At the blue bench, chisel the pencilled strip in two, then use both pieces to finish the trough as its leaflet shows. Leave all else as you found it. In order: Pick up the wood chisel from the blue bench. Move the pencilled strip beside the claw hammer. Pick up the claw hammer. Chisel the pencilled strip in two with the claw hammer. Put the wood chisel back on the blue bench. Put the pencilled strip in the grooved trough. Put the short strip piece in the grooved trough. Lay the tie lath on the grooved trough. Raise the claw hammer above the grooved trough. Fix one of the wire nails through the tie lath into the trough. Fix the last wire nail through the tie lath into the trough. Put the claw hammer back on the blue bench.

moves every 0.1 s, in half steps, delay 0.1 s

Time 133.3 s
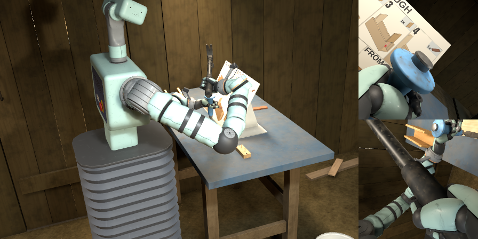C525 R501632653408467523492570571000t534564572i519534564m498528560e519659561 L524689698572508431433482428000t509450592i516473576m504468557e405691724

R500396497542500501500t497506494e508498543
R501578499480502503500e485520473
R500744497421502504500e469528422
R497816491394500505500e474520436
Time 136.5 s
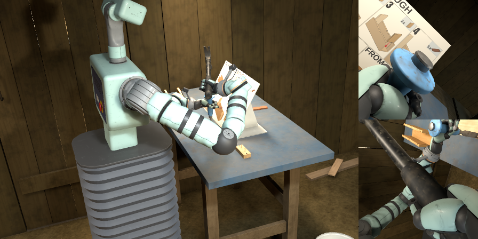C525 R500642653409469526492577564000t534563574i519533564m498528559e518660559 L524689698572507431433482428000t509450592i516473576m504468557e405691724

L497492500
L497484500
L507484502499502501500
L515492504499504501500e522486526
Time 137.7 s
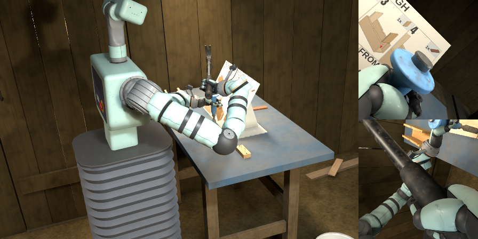C525 R501641653409468526492577564000t534563574i519533564m498528560e518660559 L529688700571508430432480430000t509450592i516473576m504468557e410689729

R514494503508498506500 L499500499501502499500
R528490509510496513500 L497504497503502497500
R520490506508496509500 L497506497
R504494501 L497504497
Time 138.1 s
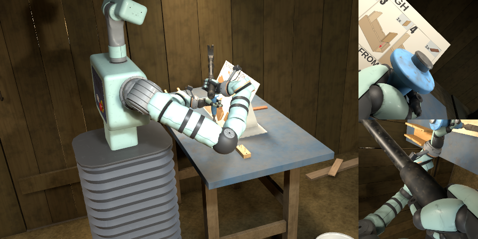C525 R504641654410463524486575564000t534563574i519533564m498528560e519660561 L529689700570508429431481430000t509450592i516473576m504468557e410689729

R496496499507500499500
L496502499
hold
hold
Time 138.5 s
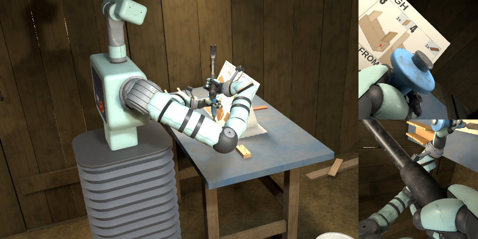C525 R505641654411461524484575564000t534563574i519533564m498528560e519661562 L528690699570508429431482430000t509450592i516473576m504468557e410689729

R499422501533500491500
R499348501557500484500
R496322501568498481500 L497502500
R493358498557498484500
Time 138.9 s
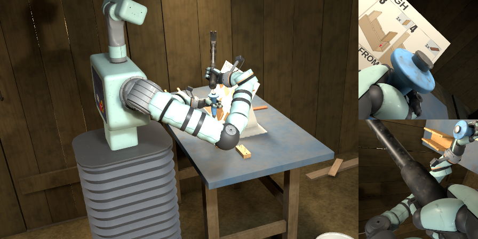C525 R506625654409462517488563577000t534563574i519533564m498528560e521658566 L529690699570509429431482430000t509450592i516473576m504468557e410689729

R496538499493500493500
R500730497426502502500
R502820493394502505500
R499786490402500503500
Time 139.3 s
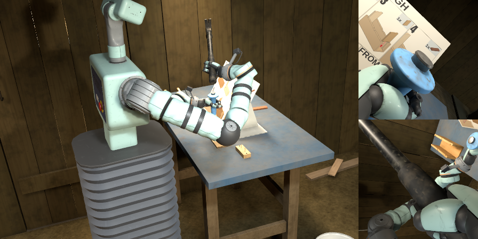C525 R505633654407468518490568573000t533562574i518533564m498528560e521658564 L528690700570509429431482430000t509450592i516473576m504468557e410689729

R496550496483498494500
R496312504565500490500e508488506
R494228506593500490500i500498491e515484530
R494242500593500493500e519484557
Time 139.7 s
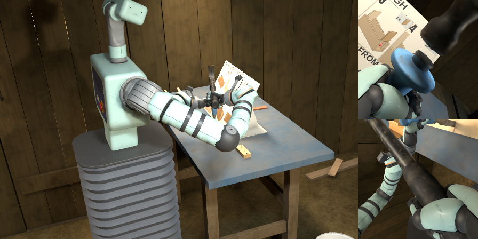C525 R506648654408470524489581558000t535563574i519533564m498528560e520658562 L529690699570509429431482430000t509450592i516473576m505468557e410689729

R496308499574500498500e516486560
R499396499542500501500e508494540
R501578499480500503500e486522477
R501746499421502504500e473534432
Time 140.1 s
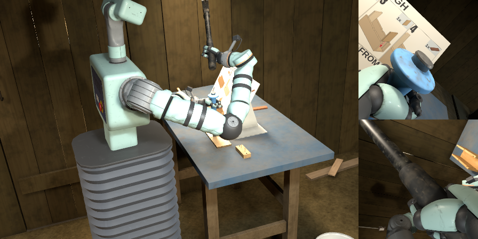C525 R505607654406467508491545589000t534562574i518533564m498528559e524653572 L528690699570509429431482430000t509450592i516473576m505468557e410689729

R500818494392502507500e475528443
R499780490402500503500e489514486
R496550496483500494500e500500497
R496314504565500490500t497508492e508486506
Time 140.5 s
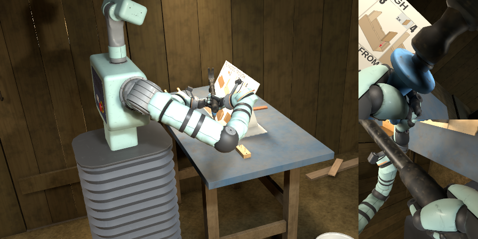C525 R505666653408473529486590541000t533561576i518532564m498529559e519660562 L529690699570509429431482430000t509450592i516473576m504468557e410689729

R496228504592500491500e518480530
R496240501593500493500e519480557
R496310499574500498500e515488561
R499396499542500501500e508496540
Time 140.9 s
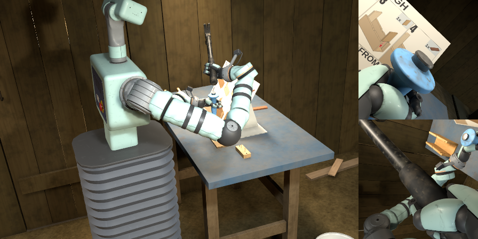C525 R505619654406468513491558581000t533563574i519533564m498528559e523655568 L528690699570509429431482430000t509450592i517473576m504468557e410689729

R501578499480500503500t497506494e488522476
R501744499421502504500e473534432
R500818494394502505500e474528444
R497782491404500501500e489514486
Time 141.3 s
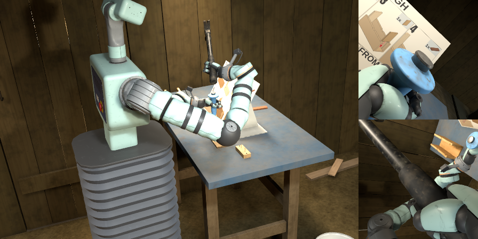C525 R505633654407468518490568572000t533562574i518532564m498528559e521658564 L528690699570509429431482430000t509450592i516473576m504468557e410689729

R496550496485500496500e500498497
R496314504564500491500e510486504
R496226504592500491500e518480530
R494240500593500493500e519482557
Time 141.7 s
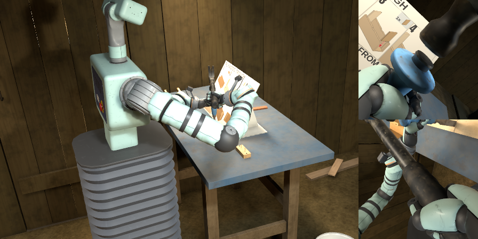C525 R505648654408470524489581558000t534562573i519533564m498528560e520658562 L529690699570509429431482430000t509450592i517473576m504468557e410689729

R496308499574500495500e515486561
R499398499542500501500e508496540
R501578499482500504500e486522474
R501744499421502504500e473534432
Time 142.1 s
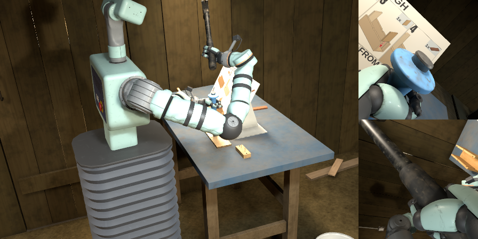C525 R505607654406467508491545589000t533562573i518532564m498528559e524654572 L528690699570508429431482430000t509450592i517473576m504468557e410689729

R500818494392502504500e475528443
R499782490404500501500e489516486
R496550496485500496500e500500497
R496312504564500491500e508486506
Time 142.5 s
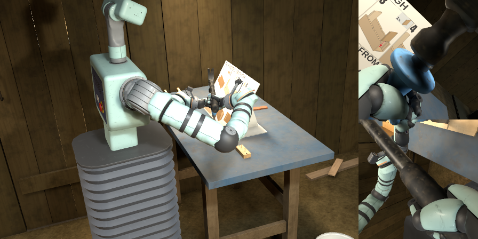C525 R505666653408473529487590541000t533561575i518532564m498529559e519660562 L529690699570509429431482430000t509450592i517473576m504468557e410689729

R496226504592500491500e518478530
R494240500593500493500t496506495e520480555
R494308497574498498500t497505496e515488561
R499398499542500501500e506496541
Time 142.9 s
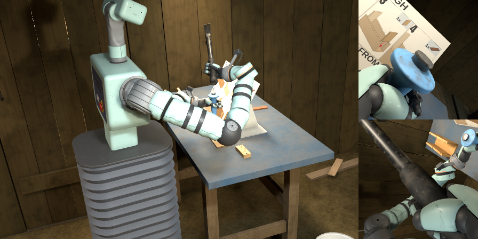C525 R505619654406468513491558581000t533562573i519533564m498528559e523655567 L529690699570509429431482430000t509450592i517473576m504468557e410689729

R503576500480502503500e486520474
R501744499421502504500e474534430
R499818493394502505500e475528443
R497782491404500501500e489516486
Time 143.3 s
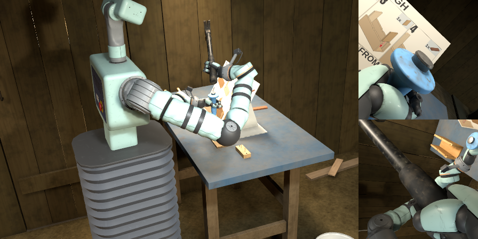C525 R505633654407468518490568572000t533562574i518532564m498528559e521658564 L528690699570509429431482430000t509450592i517473576m504468557e410689729

R496548496485498496500e499498499
R496314504564500491500e508486506
R496228504592500491500e518478530
R494240500593500493500t496505496e520482555
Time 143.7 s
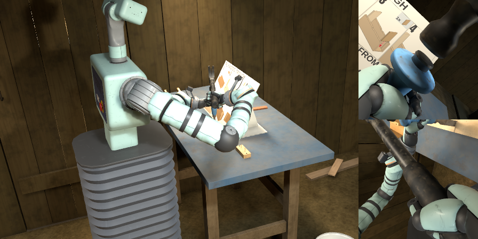C525 R505648654408470524489581558000t534562574i519533564m498528560e520658562 L529690699570509429431482430000t509450592i517473576m504468557e410689729

R494308497572500497500e516488560
R499398499542500501500e508496540
R503578500482500504500t498505496e486522477 Lm500498495
R501744499421502504500e473534432 Lm500498493
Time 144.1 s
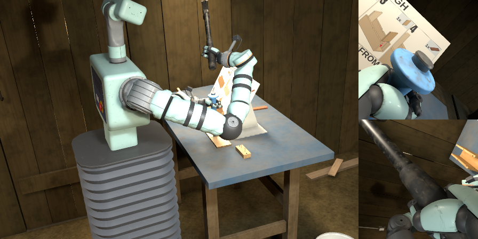C525 R505607654406467508491545589000t533562574i518532564m498528559e524654572 L528690699570509429431482430000t509450592i517473576m504468557e410689729

R499818493392502504500e475528443 Lm500499491
R497782491404500501500e489514486 Lm501499491
R496550496485500496500e500498497
R496330501558500491500e507488502
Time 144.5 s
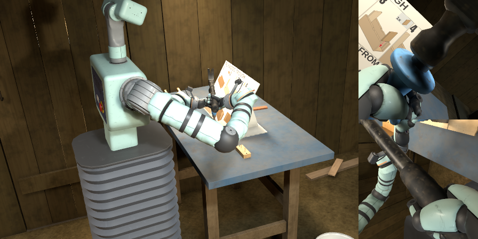C525 R505666654408473529487590541000t533561575i518531564m498529559e519660562 L529690699570509429431482430000t509450592i517473576m504468557e410689729

R496332501554500492500e510486507
R494430497528500495500e503496506
Rt498505497e497506503
hold
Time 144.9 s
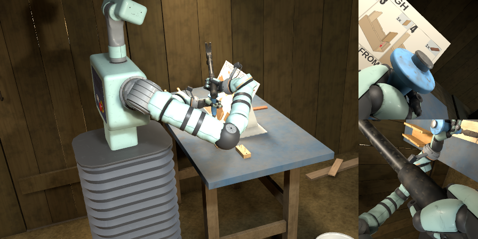C525 R505641653407470522491576564000t533561574i518532564m498529559e521658562 L528690700570509429431482430000t509450592i517473576m505468557e410689729

R500482500511500500500
R497420503531502503500t497505496
R496352504552504505500
R496324504564504505500
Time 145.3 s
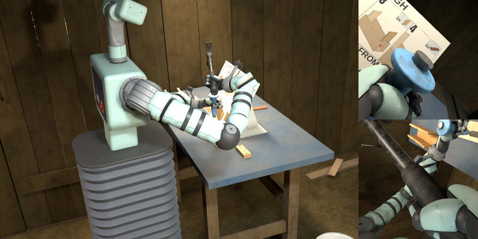C525 R505634654408467520489571569000t534561575i519532564m498528560e521658563 L529690699570509429431482430000t509450592i517473576m505468557e410689729

R494358503554504506500
R497538500493504507500
R499730499425502506500
R500818494392500507500
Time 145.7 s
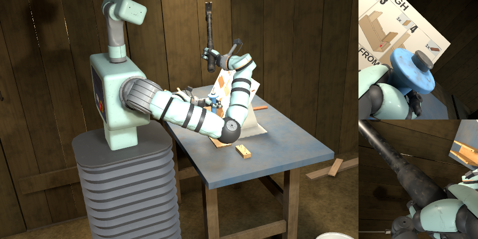C525 R505616655410460515489555583000t533560576i518531563m498529559e522658568 L528690700570508429431482430000t509450592i517473576m505468557e410689729

R499784490402500503500
R497550494483500494500
R496314504564500491500
R494230506591500490500i500499491e518484538
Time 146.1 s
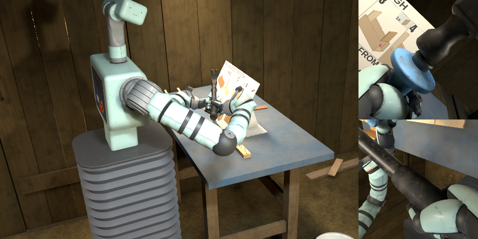C525 R505662654412468535485588544000t533560576i518531563m498529559e518661560 L529690699570509429431482430000t509450592i517473576m505468557e410689729

R494240503593500493500e520486564
R494308497574498495500e517490567
R499398496541500499500e508496543
R503576497480502503500e485520473
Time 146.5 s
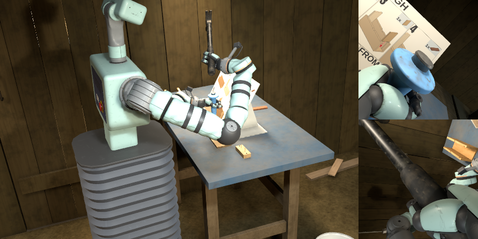C525 R504610654409460512489550586000t533561575i518532564m498528559e523656570 L528690700570509429431482430000t509450592i517473576m505468557e410689729

R500742497421502504500e471530425
R499818493394500505500e474522436
R496782490404500501500e489510477
R496548496483500494500e500498494
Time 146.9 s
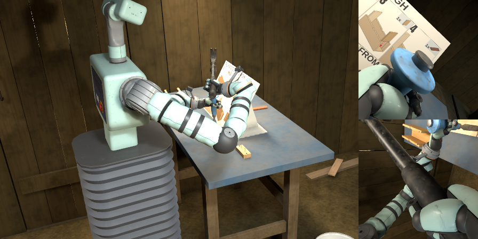C525 R505651655412464531485583554000t534561575i519532564m498528560e518661560 L529690699570509429431482430000t509450592i517473576m505468557e410689729

R496314504564500491500e510490510
R496228507592500491500e518484538
R496240501593500493500e522484565
R496308499574498495500e517488567
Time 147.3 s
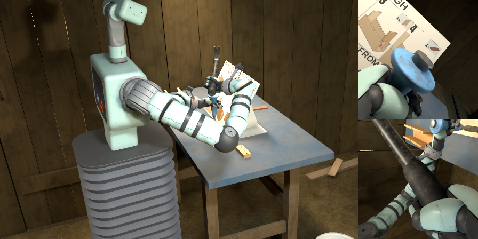C525 R505632655411462524488571569000t534561575i519532563m498529560e520659563 L529690700570509429431482430000t509450592i517473576m505468557e410689729

R497396497544500499500e509496544
R501574499480502503500t497505496e485520473
R500744497421502504500e471530425
R499816493394500505500e474520436
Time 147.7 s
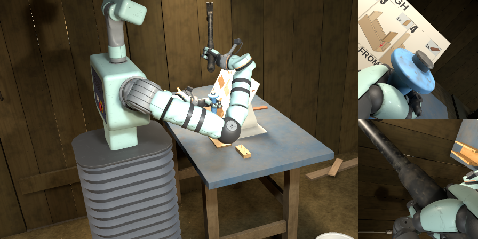C525 R505616655410459515489555583000t533560576i518531563m498529559e522658568 L528690700570509429431482430000t509450592i517473576m505468557e410689729

R497782489402500503500e489510477
R494548494483500494500e500498494
R496314504564500491500e510490510
R496228507592498491500e519484540
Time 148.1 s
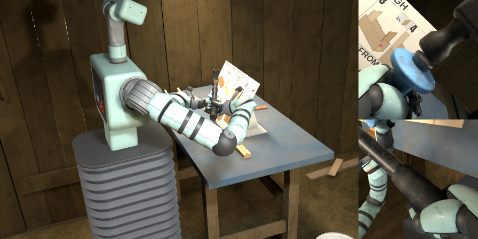C525 R505662654412468535485589544000t532561576i518531563m498530559e518661559 L529690699570509429431482430000t509450592i517473576m505468557e410689729

R496242501595500492500e522484565
R496308499574500495500e516488565
R497398497541500499500e506496544
R500576497480500503500e486520474
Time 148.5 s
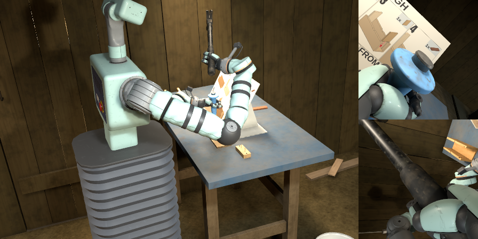C525 R504610654409459512489550586000t533560576i518532563m498529559e523656570 L528690700570509429431482430000t509450592i517473576m505468557e410689729

R500744497421502504500e471530425
R500818492394502505500e476522435
R499780490404500501500e490508479
R496550496483498494500e500498497
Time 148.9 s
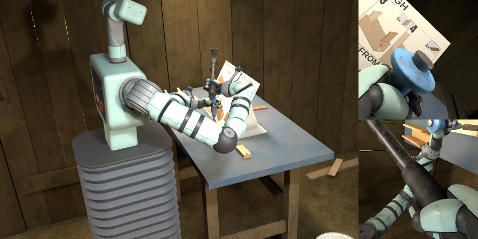C525 R505651655412464531485583554000t533560576i518532564m498528560e518661560 L528690699570509429431482430000t509450592i517473576m505468557e410689729

R494314506564500491500e508490511
R494228506592500491500e519484537
R496240501595500492500e523484564
R496308499574498495500e516488568
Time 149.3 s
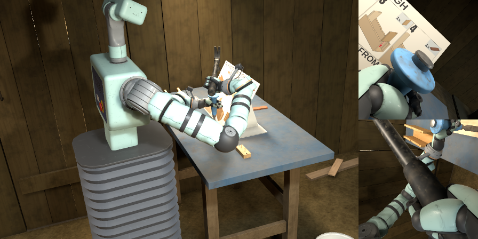C525 R505632655411462524488571569000t533560576i519532563m498529560e520659563 L529690700570509429431482430000t509450592i517473576m505468557e410689729

R499396499541500499500e508496545
R501576499480502503500e485520473
R499744496421502504500e471532425
R499816490394500505500e476520435
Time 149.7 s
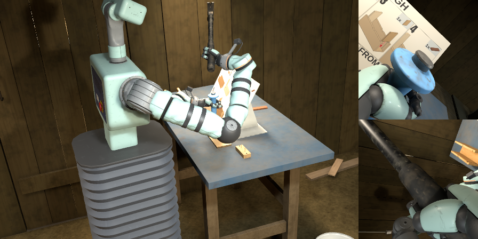C525 R505616655410459515489555583000t533560576i518531563m498529559e522658568 L528690700570509429431482430000t509450592i517473576m505468557e410689729

R499780490404500501500e490508479
R496548496483500494500e500496497
R494314506564500491500e510490510
R494228506592498491500e521484538
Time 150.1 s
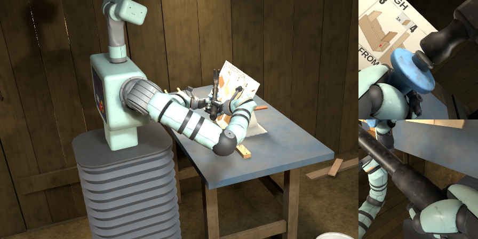C525 R505662654412468535485589544000t532560576i518531563m498530559e518661559 L529690699570509429431482430000t509450592i517473576m505468557e410689729

R496240501595500492500e522486565
R496308499574500495500t497505496e516488568
R497398497541500499500e506496544
R500576497480500503500e486520474
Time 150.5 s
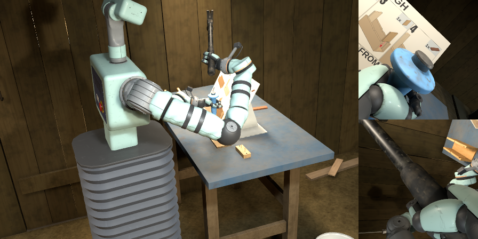C525 R504610654409460512489551586000t533560576i518532563m498529559e523656570 L528690700570509429431482430000t509450592i517473576m505468557e410689729

R500742497421500504500e473530423
R500816492394502505500e476520435
R499782490404500501500e489508477
R496550496483500494500e500498497
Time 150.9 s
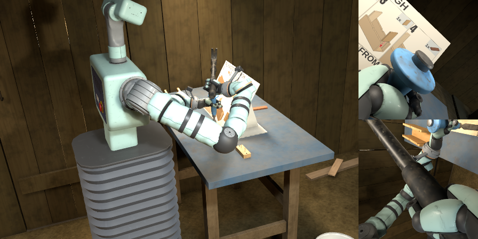C525 R505651655412464531485583554000t533560576i518532563m498528560e519661560 L528690699570509429431482430000t509450592i517473576m505468557e410689729

R494332503558500491500e507490507
R493334501554498492500e510488513
R496430499528500495500e503498509
Re499506504
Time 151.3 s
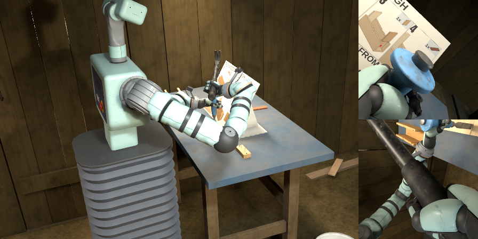C525 R505642654411464528487578561000t533560576i518532563m498529560e519659560 L529690700570509429431482430000t509450592i517473576m505468557e410689729

Ri500498491
R499482499511500497500
R496420501533500496500
R494354506558500494500
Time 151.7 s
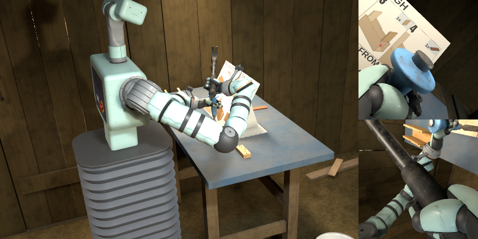C525 R505640654411463527487576563000t533560576i519532563m498528560e519659561 L529690699570509429431482430000t509450592i517473576m505468557e410689729

R494326506569500494500
R494358503561498497500
R497538500497500500500
R500730497428502503500
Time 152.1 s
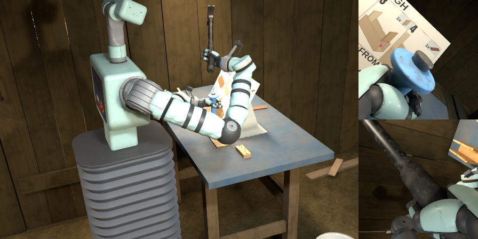C525 R504608655409459510488546588000t533560576i518531563m498528559e523657571 L528690700570509429431482430000t509450592i517473576m505468557e410689729

R500818492394502505500
R497784489401500501500
R494550494482498495500
R496312504564500491500e508492511
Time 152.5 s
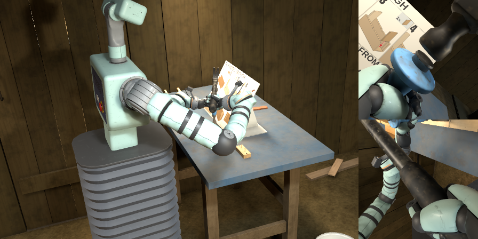C525 R505665654412468535484590542000t533560576i518531563m498529559e518662560 L529690699570509429431482430000t509450592i517473576m505468557e410689729

R496228507593500490500e516488540
R494242503595500492500e520486567
R494308497574498495500e516488568
R497398497542500501500e508496543
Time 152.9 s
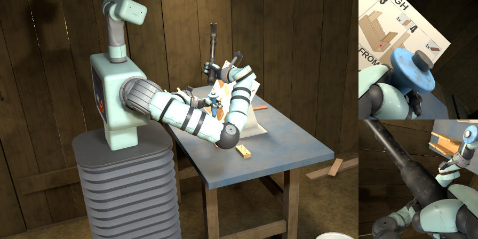C525 R504619655410460516489557581000t533560576i518532563m498529559e521658567 L529690700570509429431482430000t509450592i517473576m505468557e410689729

R501578499480502503500e486520472
R501744496421502504500e471530422
R500818492391500505500e474522433
R499784490401500501500e489508477
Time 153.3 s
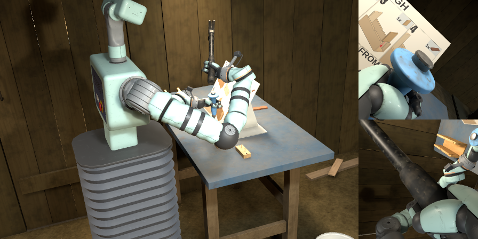C525 R505632655411460521488567573000t533560576i518531563m498528559e519660563 L528690700570509429431482430000t509450592i517473576m505468557e410689729

R496550496483500494500e501498496
R493314504565500490500e510490510
R493230507593498490500e518486541
R496240501595498492500e522484568
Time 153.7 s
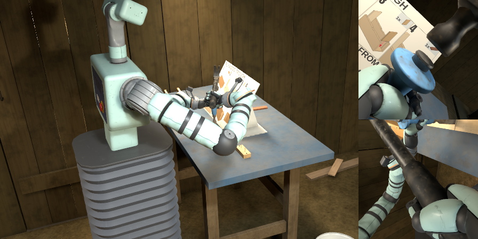C525 R505647655411464529487580558000t534560576i519531563m499528561e519661561 L529690699570509429431482430000t509450592i517473576m505468557e410689729

R497310497572500497500e516488568
R500398497542500501500e508496543
R501578499480502503500e486520472
R500746497421502504500e471532422
